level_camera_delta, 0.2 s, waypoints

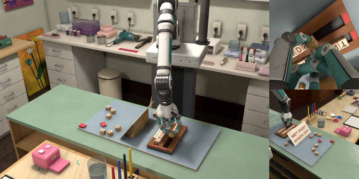R 135 856 1211, 11 99 -6, -88 13 46, 18, tips 0 -26 148, -14 4 118, 7 10 148, -7 10 148, 20 7 91. Base. Camera 927, -2 46 89, 100 4 0

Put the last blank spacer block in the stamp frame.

R499509501499500500485t500506498i497501496m497496498r503495497l500500502 B500500500
